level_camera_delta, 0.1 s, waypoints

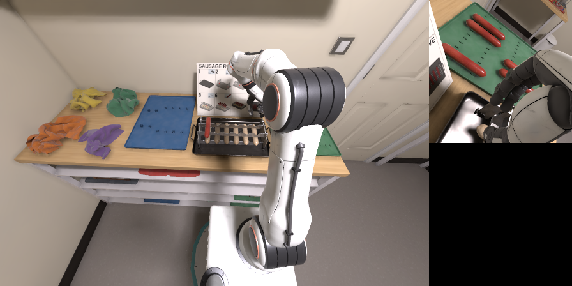R 229 551 616, -2 100 0, 100 2 -5, 35, tips 21 38 177, 34 94 178, 9 95 179, -14 57 94, -30 56 84. Base. Head 3 53. Camera 1535, 0 80 60, 100 0 0

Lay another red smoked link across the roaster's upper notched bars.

R595504525500500496501t499499500m500500500r500501499l500501499 B500500500
